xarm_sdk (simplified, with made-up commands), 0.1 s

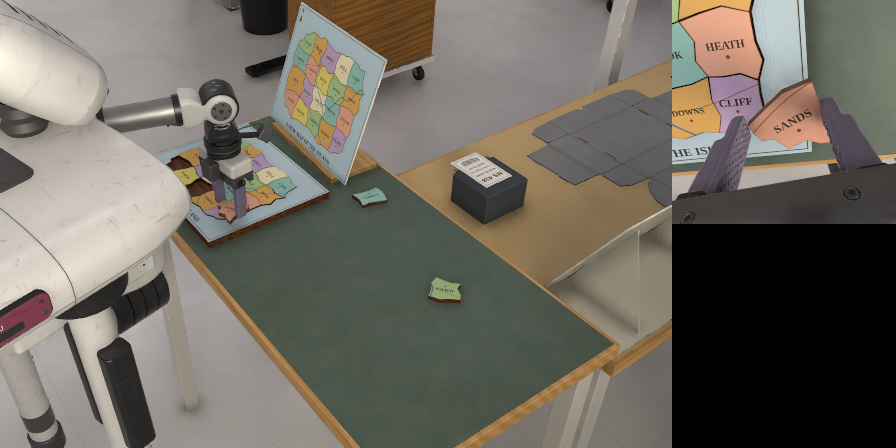R 604 185 67, 0 -1 -100, -13 -99 1, 57. Base. Camera -172 -760 973, 59 51 -62, 65 -76 -1
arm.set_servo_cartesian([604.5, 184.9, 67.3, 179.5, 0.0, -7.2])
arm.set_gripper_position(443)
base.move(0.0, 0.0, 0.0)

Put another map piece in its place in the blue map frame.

arm.set_servo_cartesian([623.5, 250.1, 66.8, 180.1, -0.1, -14.1])
arm.set_gripper_position(365)
base.move(-0.1, 0.1, 0.0)
